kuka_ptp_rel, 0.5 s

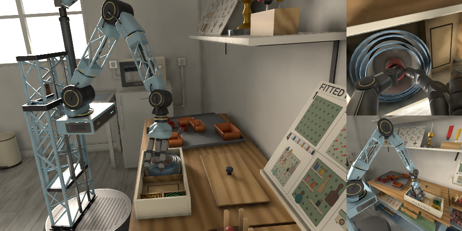R joints 8 32 -20 120 -7 25 77, 560 -298 66, -2 -25 -97, -8 -97 25, 1, tips 0 -13 176, 30 105 172, 0 11 178, -30 107 171. Torso joints 428. Camera 789 -1322 604, -15 94 -30, 99 14 -6

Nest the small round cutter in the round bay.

GRIP(12.6)
SET_thumb({thumb_x 0.0, thumb_y -6.7, thumb_z 0.4})
SET_index({index_x 0.0, index_y 10.9, index_z -8.9})
SET_middle({middle_x 0.0, middle_y 7.3, middle_z 0.4})
SET_ring({ring_x 0.0, ring_y 9.9, ring_z -7.8})
